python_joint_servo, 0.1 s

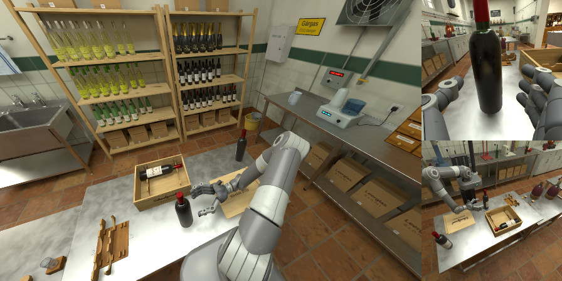R joints 61 65 24 118 13 84 -91, 385 33 139, 1 100 -8, 99 -2 -12, 102, tips 0 -64 176, 30 61 178, 0 61 178, -30 62 179. Torso joints 862. Base. Camera 17 121 891, 70 -31 -64, -41 -91 0
arm.servo_j([1.063, 1.138, 0.419, 2.063, 0.222, 1.461, -1.583])
arm.gripper.move(0.102)
arm.move_thumb(0.000, -0.064, 0.176)
arm.move_index(0.030, 0.061, 0.178)
arm.move_middle(0.000, 0.061, 0.178)
arm.move_ring(-0.030, 0.062, 0.179)
torso.move(0.862)
base.move(0.000, 0.000, 0.000)

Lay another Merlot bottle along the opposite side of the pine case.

arm.servo_j([1.097, 1.231, 0.435, 2.027, 0.165, 1.462, -1.686])
arm.move_middle(0.000, 0.062, 0.178)
